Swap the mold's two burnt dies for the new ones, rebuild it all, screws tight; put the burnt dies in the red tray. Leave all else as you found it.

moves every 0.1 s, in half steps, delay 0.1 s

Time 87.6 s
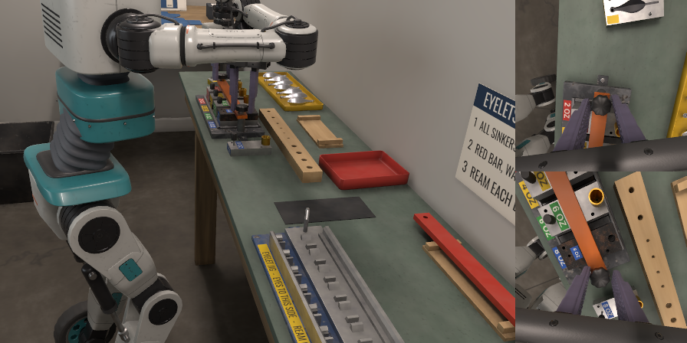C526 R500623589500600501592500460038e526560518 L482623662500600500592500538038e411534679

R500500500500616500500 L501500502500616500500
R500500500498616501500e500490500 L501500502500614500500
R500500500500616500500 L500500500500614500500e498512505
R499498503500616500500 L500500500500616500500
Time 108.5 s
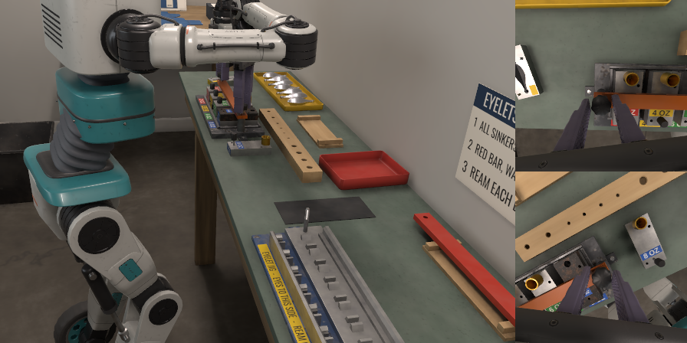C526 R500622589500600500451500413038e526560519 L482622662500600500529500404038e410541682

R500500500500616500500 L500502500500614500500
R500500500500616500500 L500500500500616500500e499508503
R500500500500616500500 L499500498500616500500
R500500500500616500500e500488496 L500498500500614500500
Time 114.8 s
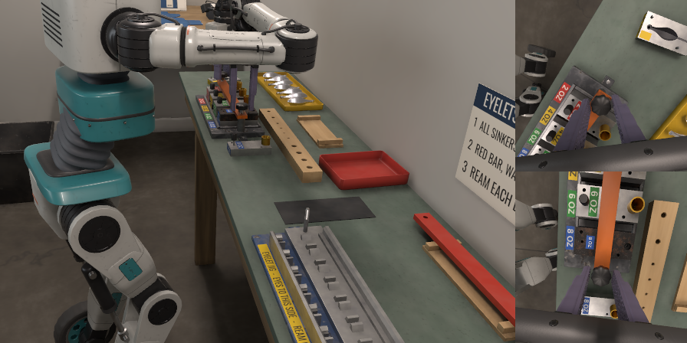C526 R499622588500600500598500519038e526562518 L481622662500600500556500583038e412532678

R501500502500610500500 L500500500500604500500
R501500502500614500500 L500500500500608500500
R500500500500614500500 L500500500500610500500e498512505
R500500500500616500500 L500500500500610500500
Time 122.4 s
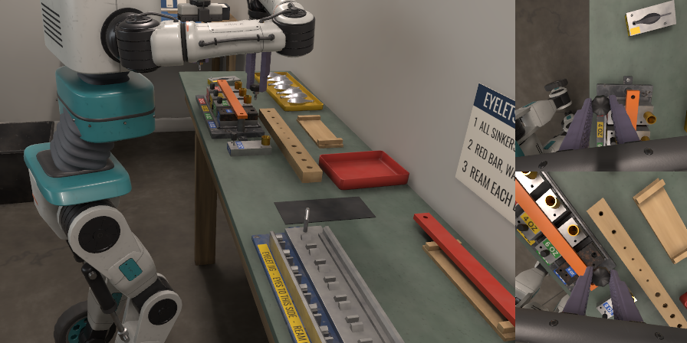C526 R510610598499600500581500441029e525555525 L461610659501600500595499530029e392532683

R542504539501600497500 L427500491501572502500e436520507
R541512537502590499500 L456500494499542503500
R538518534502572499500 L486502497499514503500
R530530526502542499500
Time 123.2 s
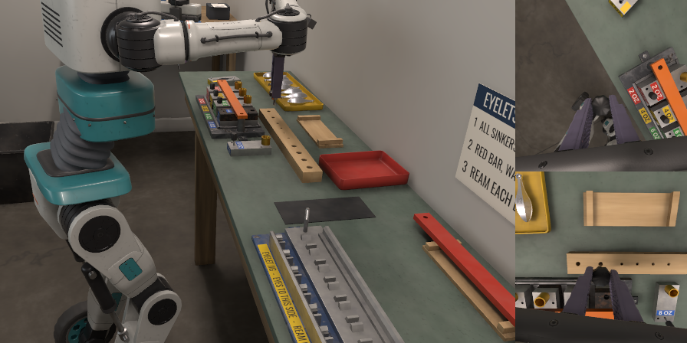C526 R523618610500600500510500400029e522557536 L447610658500600500599500485029e378537685

hold
R500500500
R500504500
R500508500
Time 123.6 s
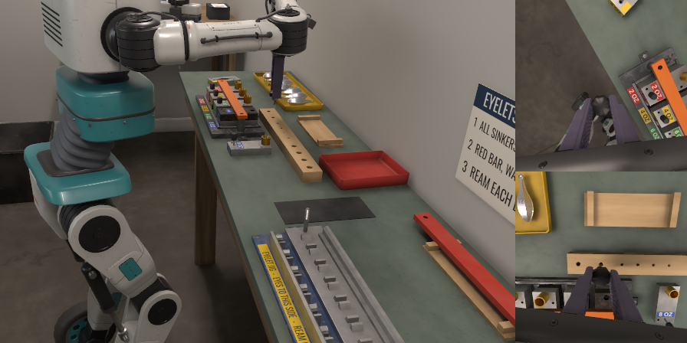C526 R523618610500600500511500401029e522558535 L447610658500600500599500485029e378537685

R500510500
R500512500
R500512500
R502510499
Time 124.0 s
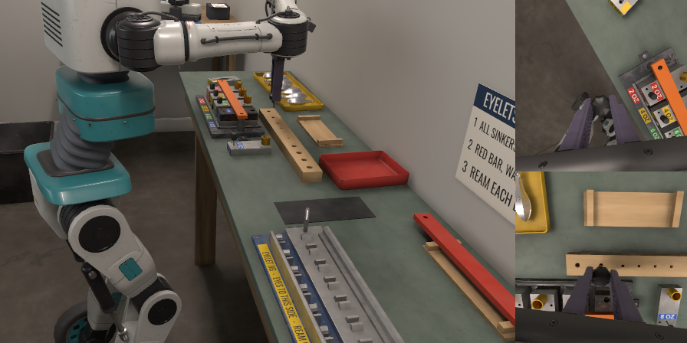C526 R523620610500600500511500401029e523559535 L447610658500600500599500485029e378537685

R502510499
R500512500
R500512500
R500510500
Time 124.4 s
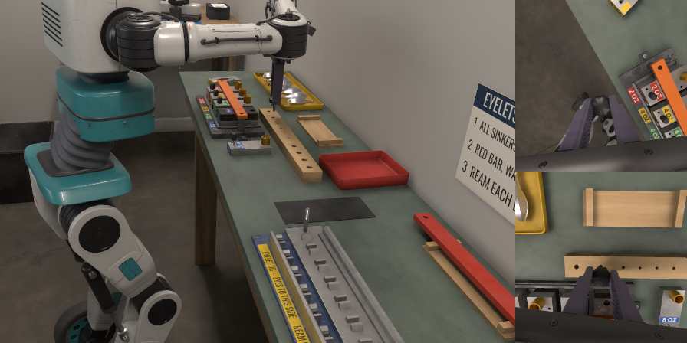C526 R523623610500600500511500401029e523560535 L447610658500600500599500485029e378537685

R500510500
R500510500
R500510500
R498510501
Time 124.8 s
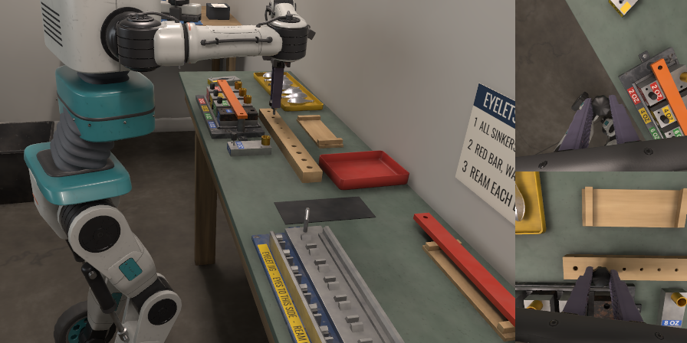C526 R523625610500600500511500401029e523561535 L447610658500600500599500485029e378537685

R498512501
R500512500
R500510500
R500510500
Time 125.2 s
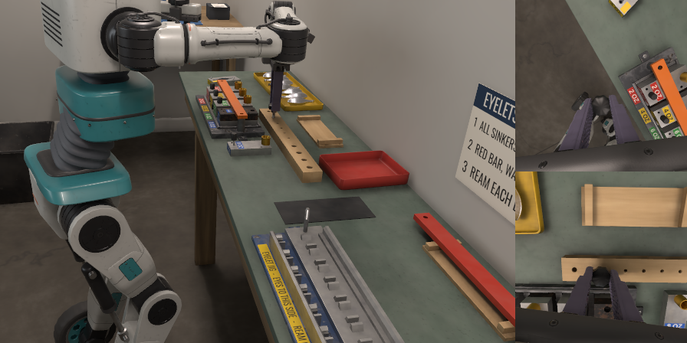C526 R523628610500600500511500401029e523562535 L447610658500600500599500485029e378537685

R500510500
R500510500
R500512500
R500512500
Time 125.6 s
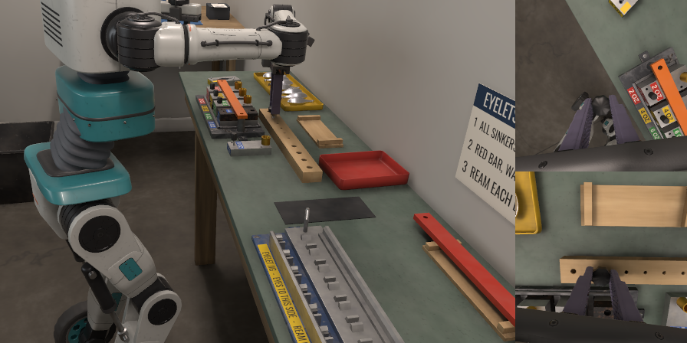C526 R523630610500600500511500401029e523563535 L447610658500600500599500485029e378537685

R500510500
R499506498
hold
hold
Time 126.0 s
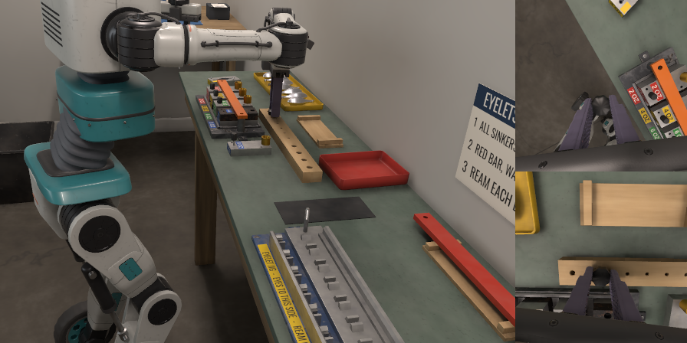C526 R523632610500600500511500401029e523564535 L447610658500600500599500485029e378537685

hold
R500502500500500500528
hold
hold
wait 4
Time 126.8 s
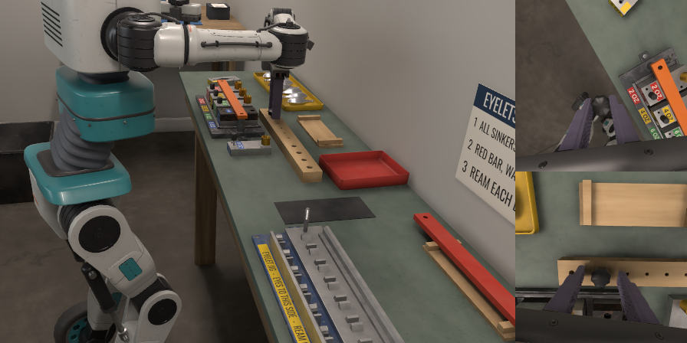C526 R523632610500600500511500401057e523565534 L447610658500600500599500485029e378537685

hold
R500484500
R498456501
R491436504
R475430513
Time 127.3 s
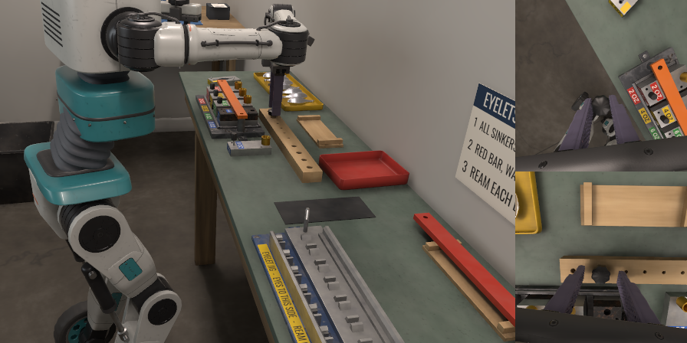C526 R523628610500600501511501401057e523562534 L447610658500600500599500485029e378537685

R462442518498518501500
R456462520498560501500
R452480524500588500500
R448490526500590500500
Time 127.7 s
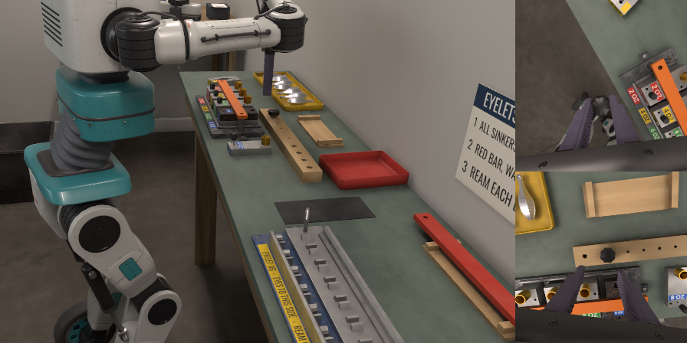C526 R515615614500600500490500401057e521556539 L447610658500600500599500485029e378537685

R444494526500588500500
R440498527500590500500
R441502529500592500500
R444504528503594501500
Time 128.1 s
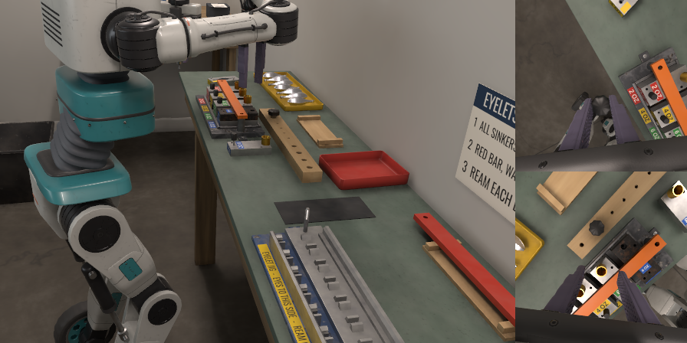C526 R503614619500600499429500430057e517554547 L447610658500600500599500485029e378537685

R451506523503578501500
R462512518500540500500
R475524513
R489544505
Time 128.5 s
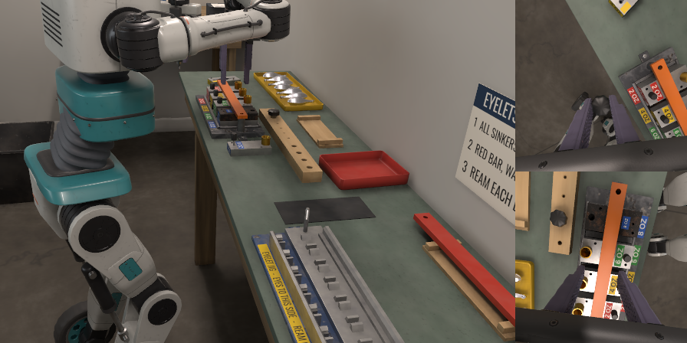C526 R492615625500600500403500476057e513554553 L447610658500600500599500485029e378537685

R498552501
R500544500
R500530500
R500514500
